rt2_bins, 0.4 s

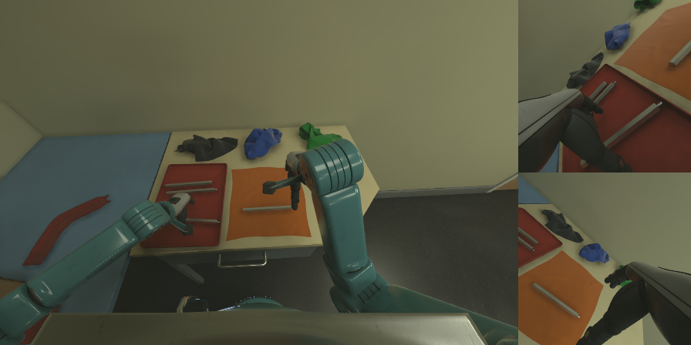R 400 -85 1024, 0 0 -100, 100 0 0, 96, tips 15 -12 123, 21 106 124, 4 106 125. L 403 236 838, 0 0 -100, -100 1 0, 67, tips 15 10 123, 15 -102 125, 6 -43 75. Base. Head 0 52. Camera 121 0 1427, 62 0 -78, 0 -100 0

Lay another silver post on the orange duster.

0 128 128 128 128 128 128 0 128 128 128 128 128 128 128 128 128 128 128 127 128 128 127 144 128 114 119 128 138 125 128 128 128 128 128 128 128 128
